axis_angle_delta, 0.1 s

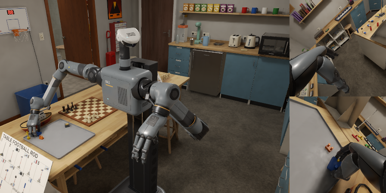R 374 -591 23, 0 -1 -100, 82 57 -1, 41, tips 17 17 123, 26 75 125, 6 75 125, -13 40 59. L 418 440 404, 0 0 -100, -100 0 0, 96, tips 17 13 122, 29 -106 123, 6 -107 125, -18 -107 121. Base. Camera 938 838 914, -72 -56 -42, -62 79 0

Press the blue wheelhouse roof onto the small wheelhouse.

right position: 0.0 0.0 3.1; rotation: -0.61 -0.69 0.40 0.1; gripper: 1.8; thumb: 0.2 2.5 -0.5; index: -0.1 -1.4 -0.3; middle: 0.0 -1.4 -0.3; ring: 0.0 0.1 -0.2
left position: 0.0 0.0 0.0
base: 0.0 0.0 0.0
